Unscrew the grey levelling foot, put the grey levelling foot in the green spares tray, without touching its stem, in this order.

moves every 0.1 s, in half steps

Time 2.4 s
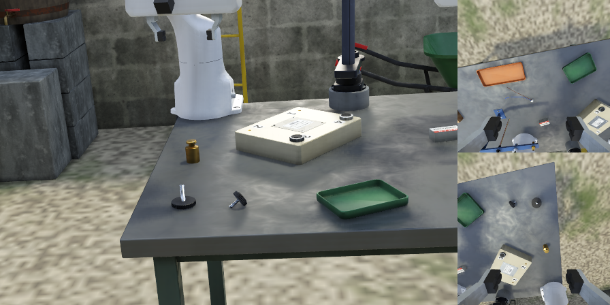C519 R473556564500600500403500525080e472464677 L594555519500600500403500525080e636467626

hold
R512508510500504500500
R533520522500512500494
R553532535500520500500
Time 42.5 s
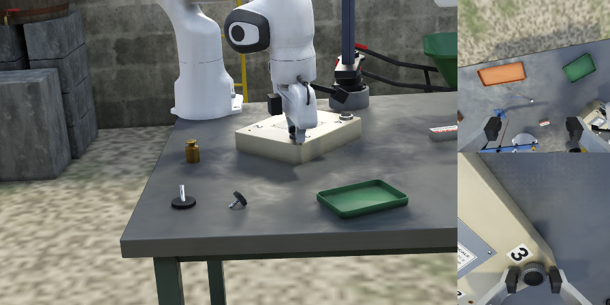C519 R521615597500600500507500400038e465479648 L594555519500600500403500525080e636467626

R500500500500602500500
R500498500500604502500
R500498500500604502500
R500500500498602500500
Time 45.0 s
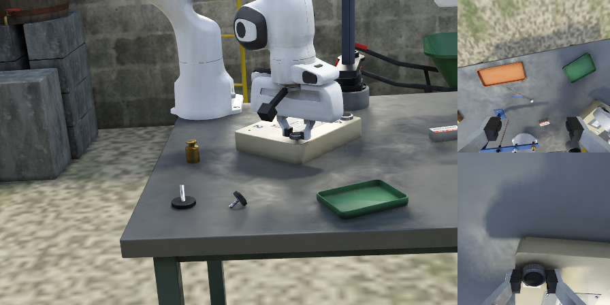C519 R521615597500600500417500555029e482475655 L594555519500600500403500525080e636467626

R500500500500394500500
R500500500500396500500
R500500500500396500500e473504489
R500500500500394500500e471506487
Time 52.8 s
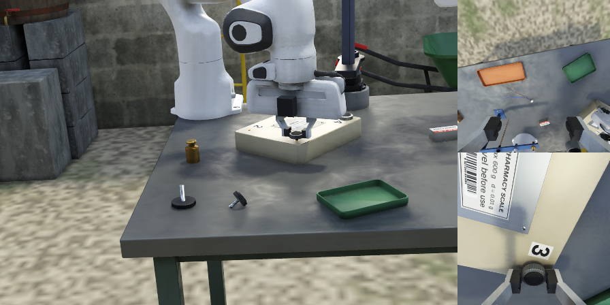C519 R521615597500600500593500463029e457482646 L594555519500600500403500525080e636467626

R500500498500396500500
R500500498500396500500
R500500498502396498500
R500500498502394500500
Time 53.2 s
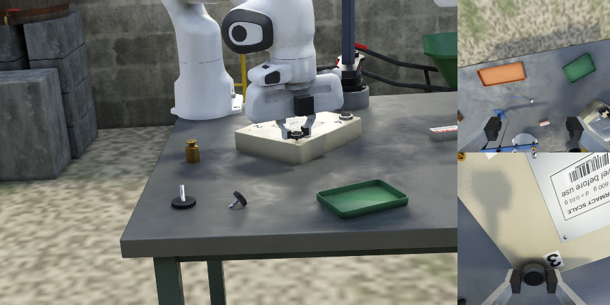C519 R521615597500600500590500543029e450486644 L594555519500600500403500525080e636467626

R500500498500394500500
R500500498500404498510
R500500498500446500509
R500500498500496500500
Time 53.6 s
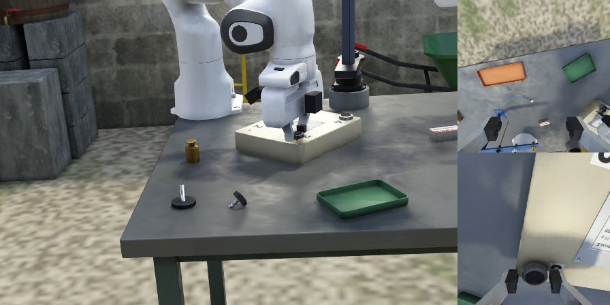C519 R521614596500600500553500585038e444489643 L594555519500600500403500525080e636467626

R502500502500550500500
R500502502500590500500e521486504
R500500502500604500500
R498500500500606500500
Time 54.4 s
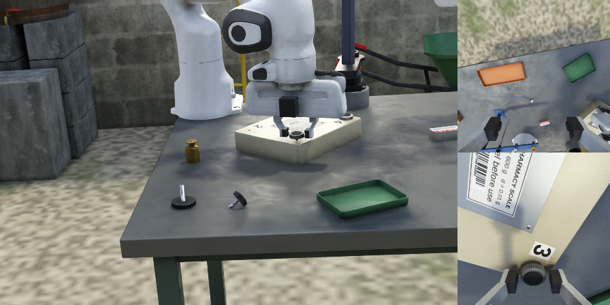C519 R521615597500600500588500453038e456482645 L594555519500600500403500525080e636467626

R500500500500602500500
R500498500498602500500
R500500500500602500500
R500500502500602500500e524490508
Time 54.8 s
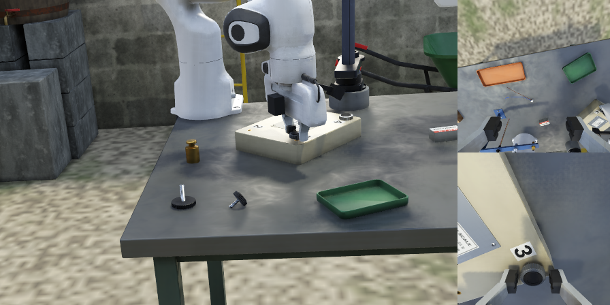C519 R521615596501600500527500404038e463479648 L594555519500600500403500525080e636467626

R500500500500604502500
R500500500500604500500
R500498500500602500500
R500500500500602500500
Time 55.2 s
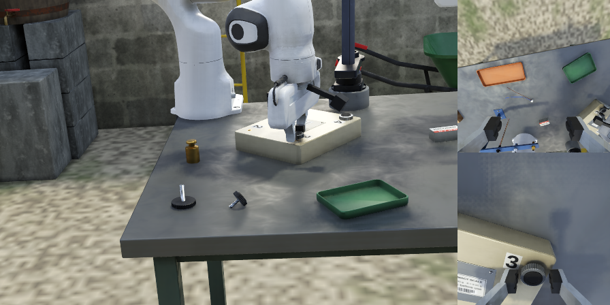C519 R521614596501600500448500415038e469477650 L594555519500600500403500525080e636467626

R502500500500602500500
R500500502500602502500
R500498500500602502500
R500500500500602500500
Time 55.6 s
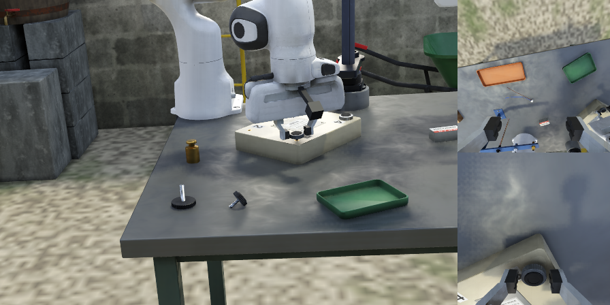C519 R521615597500600500402500479038e475475652 L594555519500600500403500525080e636467626

R500500500500602500500
R500500500500602502500
R500500500500602502500
R500500500500604500500
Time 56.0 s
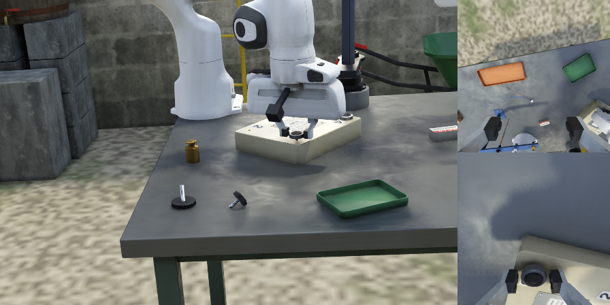C519 R521615597500600501418500557038e481475654 L594555519500600500403500525080e636467626

R500498500498604500500e516498507
R500500502500596502489
R500500502500566500500
R500500500500534500500
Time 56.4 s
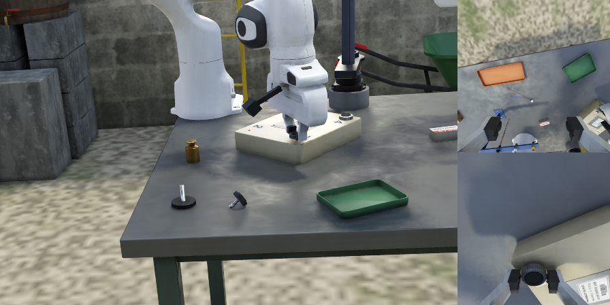C519 R521615597500600500467500594030e484474656 L594555519500600500403500525080e636467626

R500500500500512500500
R502500500500502500495
hold
hold
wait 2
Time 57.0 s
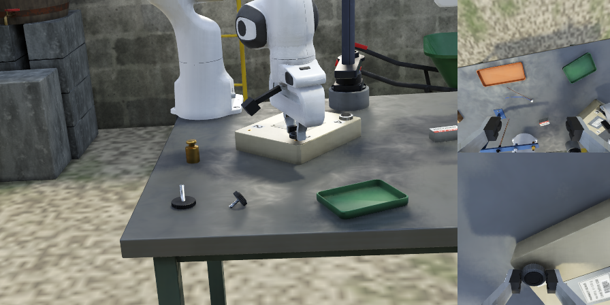C519 R521615597500600500470500595029e484474656 L594555519500600500403500525080e636467626

R502500500500456500500
R502500500500412500500
R500500500500398500500
R500500500500400500500
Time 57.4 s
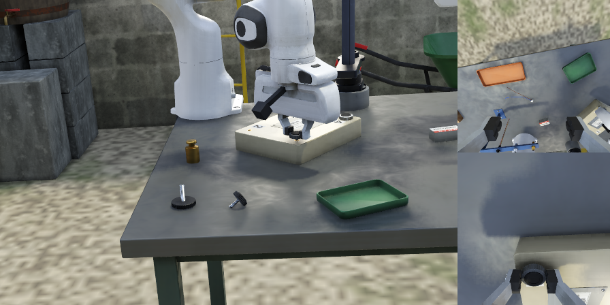C519 R521615597500600500425500566029e481474655 L594555519500600500403500525080e636467626

R500500500500402500500
R500500500500402500500
R500500500500402500500
R500500500500402500500
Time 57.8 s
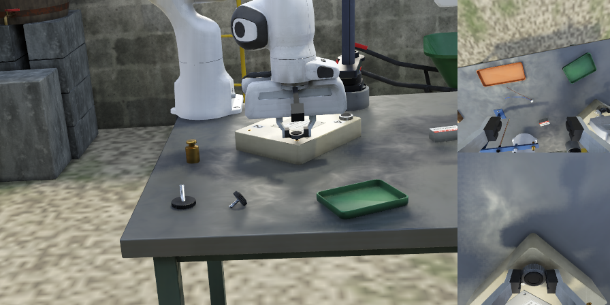C519 R521614597500600500400500495029e477475653 L594555519500600500403500525080e636467626

R500500500500404500500e473506489
R500500500500404500500
R500500500500402500500
R500500500500402500500
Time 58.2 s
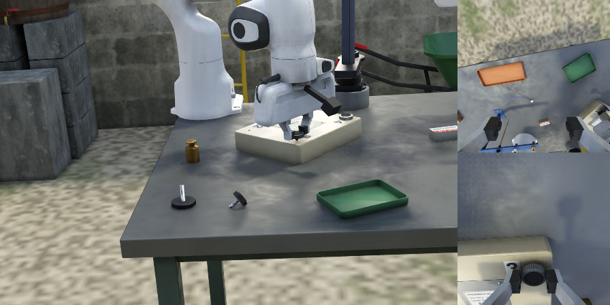C519 R521614597500600500432500426029e472476651 L594555519500600500403500525080e636467626

R500500500500402498500
R500500500500402498500
R500500500500402500500
R500500498500402500500
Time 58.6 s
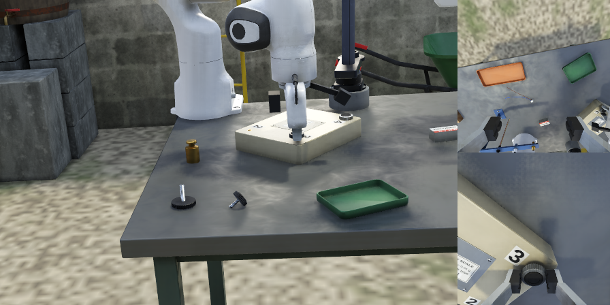C519 R521614597500600500504500400029e466478649 L594555519500600500403500525080e636467626

R500500498500402500500
R500500498500402500500e465514488
R500500498500404498500
R500500498500404498500
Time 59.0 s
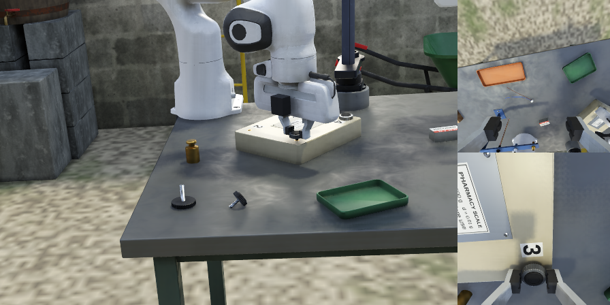C519 R521614597500600500573500431029e459481647 L594555519500600500403500525080e636467626

R500500498500402500500
R500500498500402500500
R500500498500402500500
R500500498500402500500
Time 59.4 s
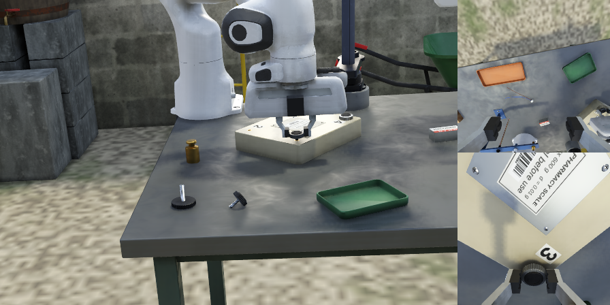C519 R521614597500600500600500502029e453484645 L594555519500600500403500525080e636467626

R500500498500402500500
R500500498500402500500
R500500498502404500500e466524490
R500500498500412500510e468524492
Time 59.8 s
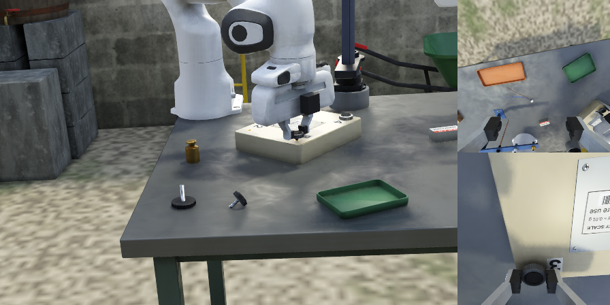C519 R521614597500600500570500572029e445488643 L594555519500600500403500525080e636467626

R500500498500450500509e483512495
R500500498500496500500
R502500498500550500500
R502502502500590500500
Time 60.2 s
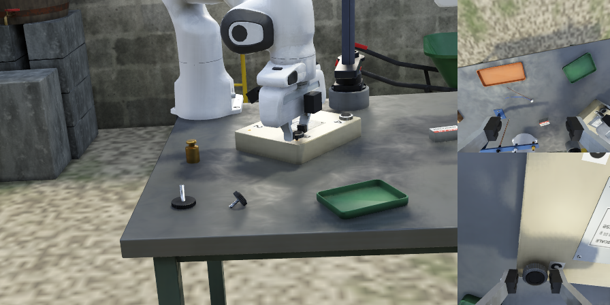C519 R521614596500600500565500576038e445489643 L594555519500600500403500525080e636467626

R500500502500604500500
R498500500500606498500
R500500500500604500500
R500500500500602500500
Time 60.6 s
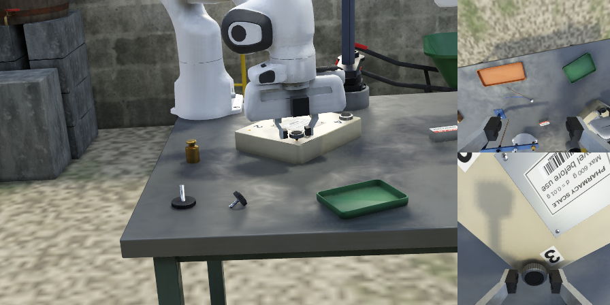C519 R521614597500600500600500504038e452484644 L594555519500600500403500525080e636467626

R500500500500602500500
R500500500500604500500
R500500502500604500500
R500498500498602500500e526488509
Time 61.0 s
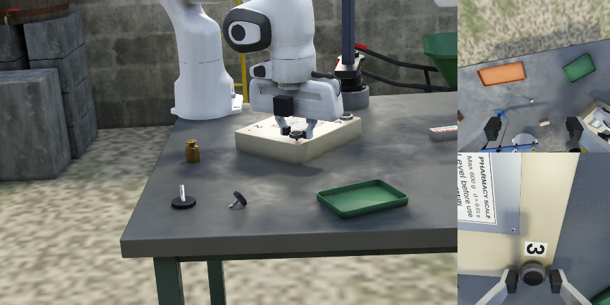C519 R521614597500600500571500430038e460480647 L594555519500600500403500525080e636467626

R500500500500602500500e526490509
R500500500500602500500e530488509
R500500500500602500500
R500500500500602500500
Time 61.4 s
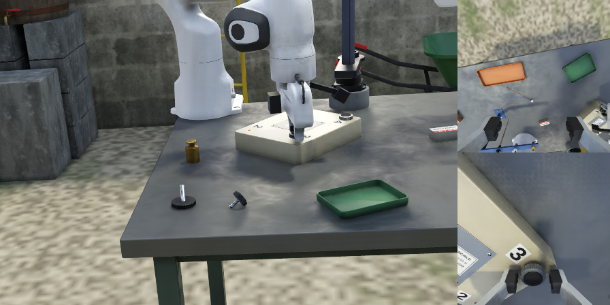C519 R521614597500600500498500400038e466478649 L594555519500600500403500525080e636467626

R500500500500604502500
R500500502500604502500
R500498500500602500500
R500498500500602500500
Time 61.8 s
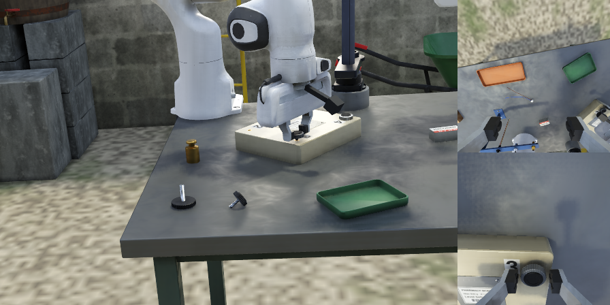C519 R521614597500600500426501433038e472476651 L594555519500600500403500525080e636467626

R500500500500602500500
R502500500500602500500
R500500500500602502500
R500500500500602502500
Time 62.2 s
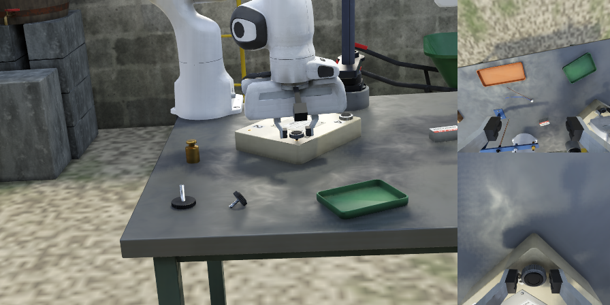C519 R521614596500600500400500508038e478475653 L594555519500600500403500525080e636467626

R500500500500602500500
R500500500498602500500e516498507
R500500502500602502500
R500500502500598502489
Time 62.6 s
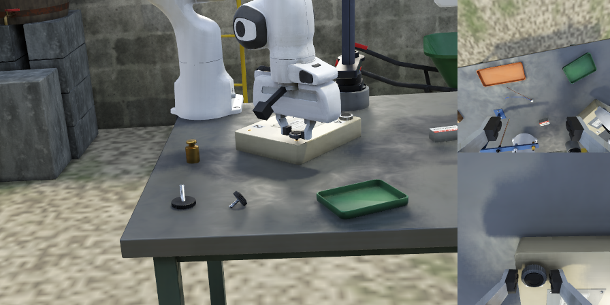C519 R521615597500600500437500578038e482474655 L594555519500600500403500525080e636467626

R500498500500568500500
R500500500500534500500
R500500500500512500500
R502500500500500500495
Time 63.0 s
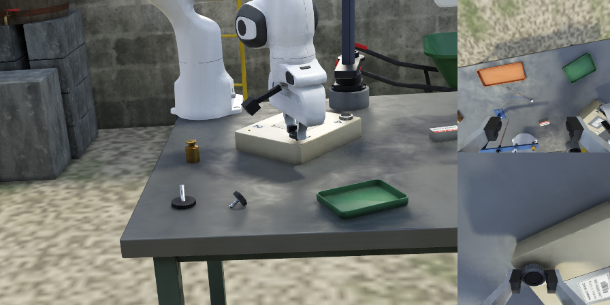C519 R521614597500600500469500595030e484474656 L594555519500600500403500525080e636467626

R502500500500498500500
hold
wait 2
R502500500500452500500
R502500500500406500500
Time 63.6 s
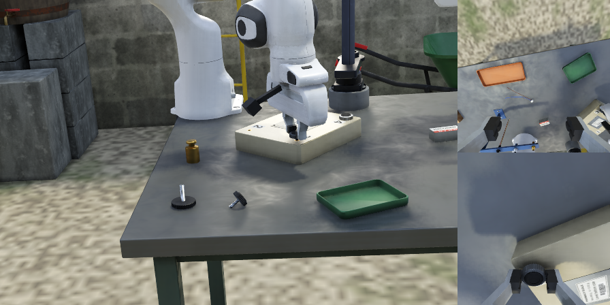C519 R521614597500600500455500589029e483474656 L594555519500600500403500525080e636467626

R500500500500392500500
R500500500500394500500
R500500500500394500500
R500500500500394500500
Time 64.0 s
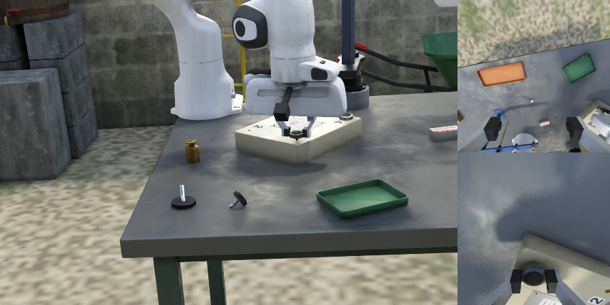C519 R521614596500600500403500525029e479475654 L594555519500600500403500525080e636467626

R500500500500396500500e473504489
R500500500500396500500e471506489
R500500500500394500500e474506491
R498500500500394500500
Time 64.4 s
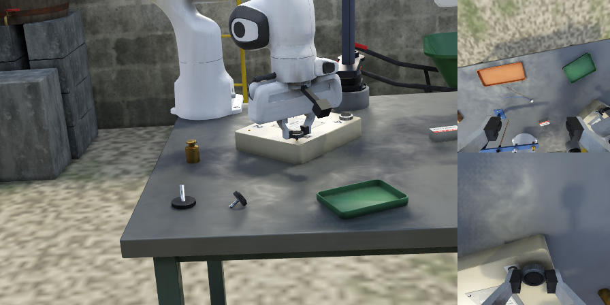C519 R521614597500600500417500445029e473476651 L594555519500600500403500525080e636467626

R498500500500396500500
R498500500500396500500
R498500500500396498500
R498500500500396500500
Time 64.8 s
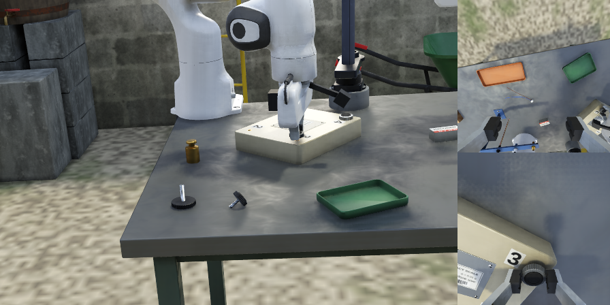C519 R521614597500600500485500401029e467477649 L594555519500600500403500525080e636467626

R498500498500394500500
R498500498500394500500
R498500498500396500500e463516487
R500500498500396500500
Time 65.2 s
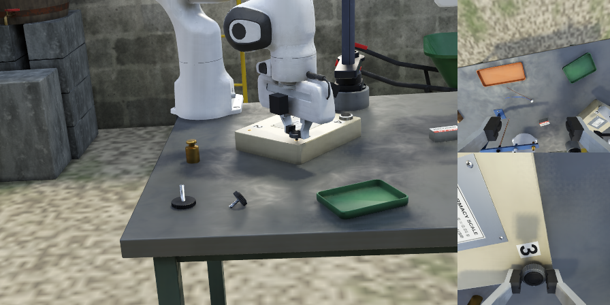C519 R521614597500600500563500422029e460480647 L594555519500600500403500525080e636467626

R500500498500396500500
R500500498500396500500
R500500498500394500500
R500500498502394500500
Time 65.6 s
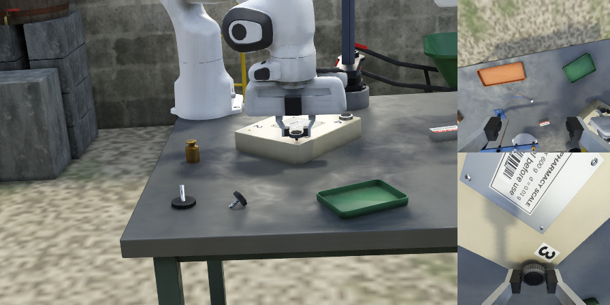C519 R521614597500600500600500495029e453483645 L594555519500600500403500525080e636467626

R500500498502396500500
R502500498500396500500
R502500498500396500500
R502500498500404498510e466524490
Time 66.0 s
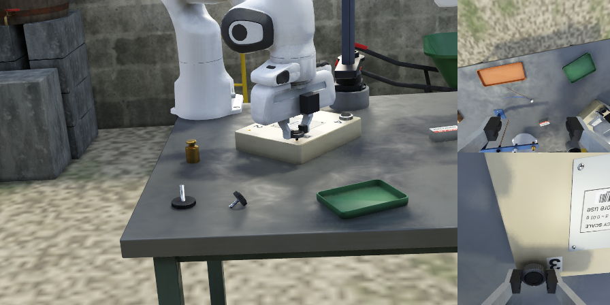C519 R521614597500600500571500570029e446488643 L594555519500600500403500525080e636467626

R502500498500444500509
R500500500500496500500
R500502502500550500500 L500500500
R498502500500590500500
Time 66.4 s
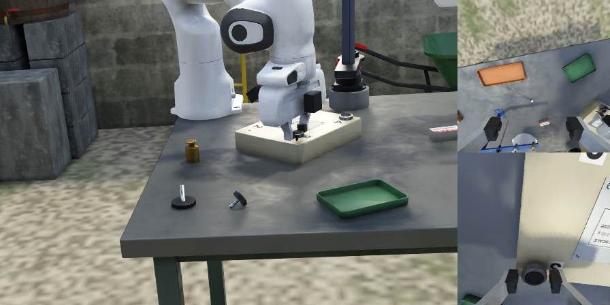C519 R521614597500600500565500576038e444489643 L594555519500600500403500525080e636467626

R502500500500604500500
R500500500500604500500
R500500502500604500500
R500500500500604500500
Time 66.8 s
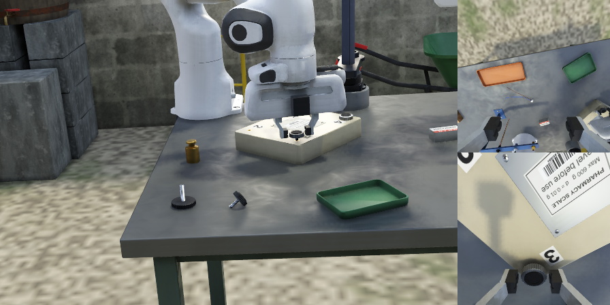C519 R521614597500600500600500504038e452484645 L594555519500600500403500525080e636467626

R500500500500604500500
R500500500500602500500e526486509
R500498500498602500500e526486509
R500500500498602500500
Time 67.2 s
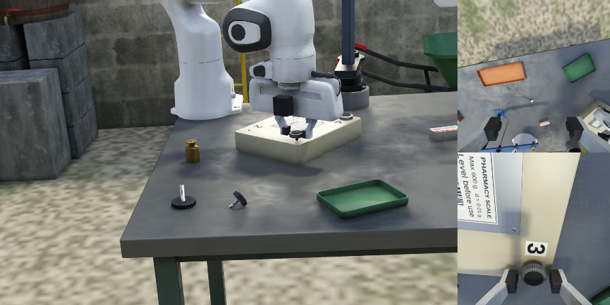C519 R521614596500600500571500430038e459481647 L594555519500600500403500525080e636467626

R500500500500602500500
R500500500500604500500
R500498500500604500500
R500500500500602500500
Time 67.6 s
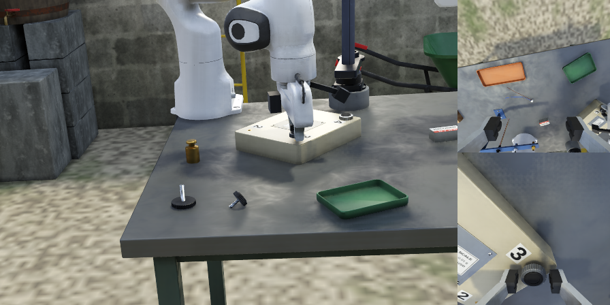C519 R521614597500600500498500400038e466478649 L594555519500600500403500525080e636467626

R500500500500602500500
R500500502500602500500
R500500500500602502500
R500500500500602502500
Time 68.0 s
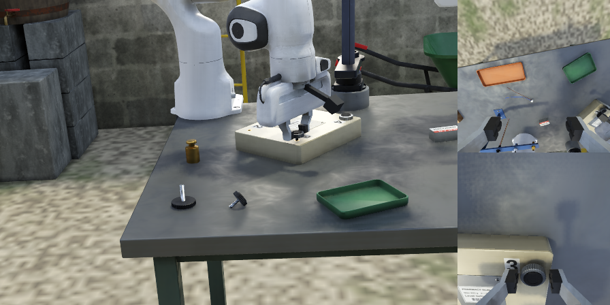C519 R521614597500600500426501433038e472476651 L594555519500600500403500525080e636467626

R500498500498602500500
R500500500500602500500
R500500500500602500500
R500500500500604502500
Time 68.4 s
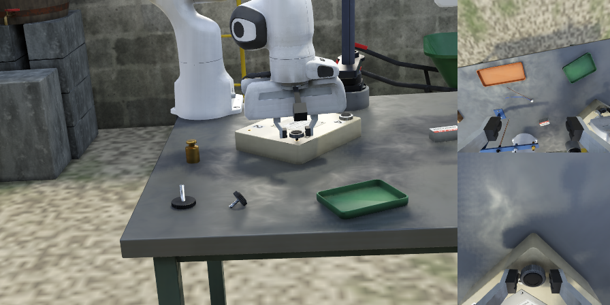C519 R521614596500600500400500508038e478475653 L594555519500600500403500525080e636467626

R502500502500604500500e516498507
R502500500500602500500
R500498500500602500500
R500498500500596500489
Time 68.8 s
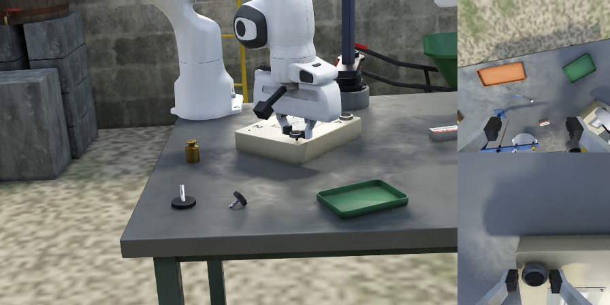C519 R521614597500600500438500578038e482474655 L594555519500600500403500525080e636467626

R500500500500566502500
R500502502500534502500
R500500502500512500500
R500500500500502500495
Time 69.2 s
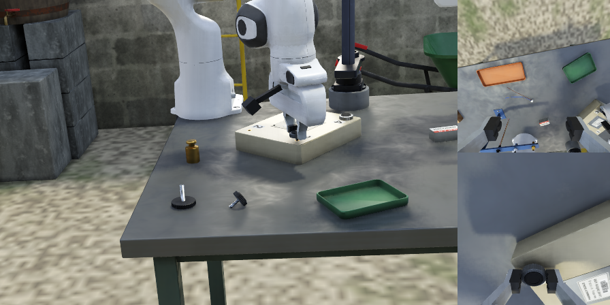C519 R521614597500600500468500595030e484474656 L594555519500600500403500525080e636467626

hold
hold
hold
hold
R500500500500452500500
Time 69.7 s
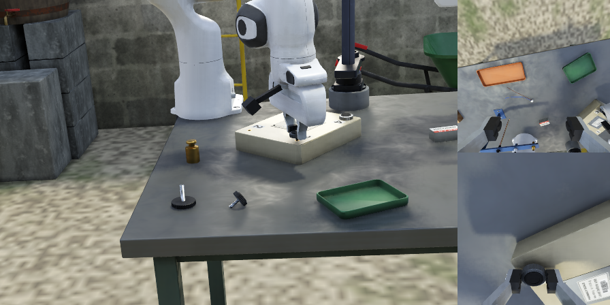C519 R521614597500600500463500593029e484474656 L594555519500600500403500525080e636467626

R500500500500406500500
R500500500500394500500
R500500500500396500500
R500500500500396500500
